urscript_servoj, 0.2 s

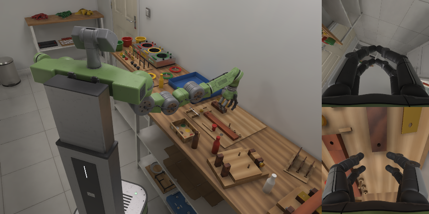R joints 44 69 18 17 48 -131 50, 538 -637 66, -1 0 -100, 69 -72 0, 51, tips 18 -34 146, 18 33 147, -18 34 147, -18 -34 147. L joints 65 -21 85 86 79 -140 -24, 361 549 185, 61 35 -71, -74 57 -35, 0, tips 18 8 146, 18 -5 146, -18 -7 146, -18 6 146. Torso joints 581. Base. Camera -771 -549 961, 78 22 -59, 30 -95 4
servoj([0.7657, 1.2018, 0.3103, 0.3042, 0.8298, -2.2887, 0.8711]) # right
rq_move(152) # right
set_thumb([0.018, -0.034, 0.146]) # right
set_index([0.018, 0.033, 0.147]) # right
set_middle([-0.018, 0.034, 0.147]) # right
set_ring([-0.018, -0.034, 0.147]) # right
servoj([1.1357, -0.3641, 1.4798, 1.5003, 1.3832, -2.4403, -0.4186]) # left
rq_move(255) # left
set_thumb([0.018, 0.008, 0.146]) # left
set_index([0.018, -0.005, 0.146]) # left
set_middle([-0.018, -0.007, 0.146]) # left
set_ring([-0.018, 0.006, 0.146]) # left
set_torso([0.581])
set_base([0.000, 0.000, 0.0000])

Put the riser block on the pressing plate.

servoj([0.7745, 1.1881, 0.3296, 0.3059, 0.8399, -2.2981, 0.8699]) # right
rq_move(150) # right
set_thumb([0.019, -0.034, 0.146]) # right
set_index([0.018, 0.034, 0.147]) # right
servoj([1.1481, -0.3811, 1.4943, 1.5099, 1.4008, -2.4487, -0.4144]) # left
set_thumb([0.018, 0.006, 0.145]) # left
set_index([0.018, -0.002, 0.144]) # left
set_middle([-0.018, -0.003, 0.144]) # left
set_ring([-0.018, 0.003, 0.144]) # left
set_base([0.018, 0.006, 0.0641])
